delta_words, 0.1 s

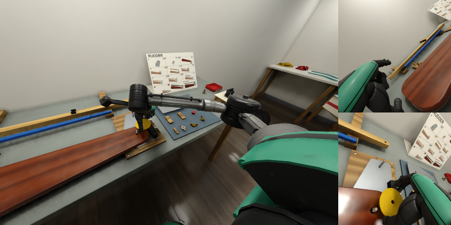R -94 365 373, 0 100 0, -4 0 100, 63, tips 15 7 124, 24 86 125, 6 84 125, -10 41 62, -22 39 56. L -664 323 -78, -5 83 56, 5 56 -83, 55, tips 16 -15 108, 24 -127 113, 6 -43 74, -10 -40 66, -21 -39 60. Base. Head -33 32. Camera 445, 4 62 78, 100 -7 0

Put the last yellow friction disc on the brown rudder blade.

R left 5 down 1 near 6 close 15t500504500i499497500m500499500r500500500l500500500 L right 0 close 1t501500500i500500500m500500500r500500500l500500501 B500500500
